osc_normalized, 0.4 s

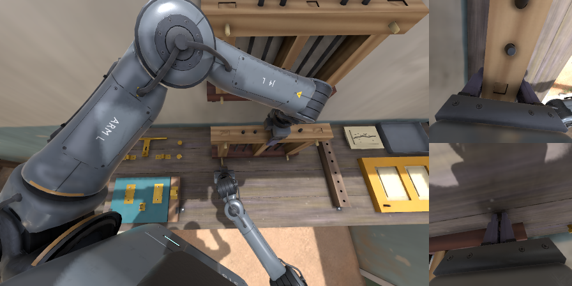R 350 54 19, 45 27 -85, -50 86 1, 9. L 520 -55 261, 0 0 -100, -86 -51 0, 64. Base. Camera 208 26 812, 30 16 -94, 48 -88 0

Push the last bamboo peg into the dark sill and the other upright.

[0.037, 0.019, 0.000, 0.000, 0.000, 0.000, 1.00, 0.000, 0.000, 0.000, 0.000, 0.000, 0.000, -0.16, 0.000, 0.000, 0.000]
